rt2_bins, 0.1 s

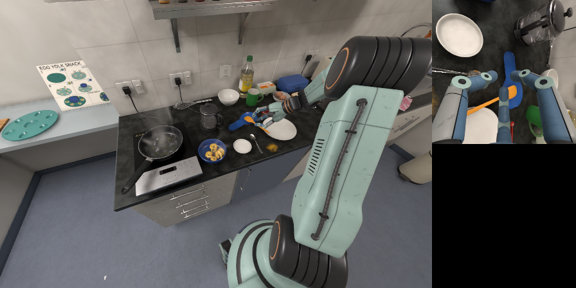R 500 -213 129, 46 52 -72, 89 -31 34, 25, tips 0 -21 147, 18 10 146, -18 10 146. Base. Head -20 52. Camera 40 184 646, 58 -21 -78, -34 -94 0

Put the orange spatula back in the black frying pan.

0 126 119 120 130 125 114 210 128 128 128 128 128 128 128 128 128 128 128 128 128 128
